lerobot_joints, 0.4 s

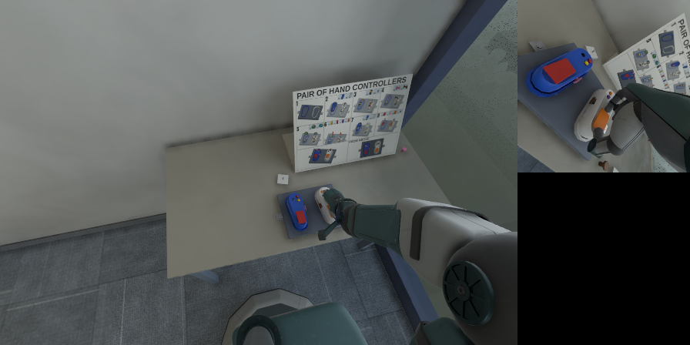R joints -67 32 127 -14 -28, 252 441 52, 27 -8 -96, 2 100 -8, 23, tips 17 20 107, 17 71 107, 6 45 65. Torso joints 579. Base. Head 77 60. Camera -45 238 764, 11 48 -87, 98 -22 0
{"j1.pos": -66.7, "j2.pos": 31.8, "j3.pos": 126.7, "j4.pos": -14.0, "j5.pos": -28.2, "grip.pos": 24, "thumb_x.pos": 17.1, "thumb_y.pos": 20.3, "thumb_z.pos": 107.3, "index_x.pos": 16.7, "index_y.pos": 71.4, "index_z.pos": 107.3, "middle_x.pos": 6.5, "middle_y.pos": 44.6, "middle_z.pos": 64.9, "t1.pos": 579.0, "forward.pos": 0.0, "left.pos": 0.0, "turn_left.pos": 0.0, "pan.pos": 77.3, "tilt.pos": 60.2}

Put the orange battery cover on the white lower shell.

{"j1.pos": -67.0, "j2.pos": 32.2, "j3.pos": 127.7, "j4.pos": -17.5, "j5.pos": -28.3, "grip.pos": 8, "thumb_x.pos": 17.4, "thumb_y.pos": 24.0, "thumb_z.pos": 106.3, "index_x.pos": 17.6, "index_y.pos": 67.3, "index_z.pos": 106.6, "middle_x.pos": 6.5, "middle_y.pos": 44.6, "middle_z.pos": 64.9, "t1.pos": 579.0, "forward.pos": -0.1, "left.pos": 0.0, "turn_left.pos": 0.0, "pan.pos": 77.3, "tilt.pos": 60.2}
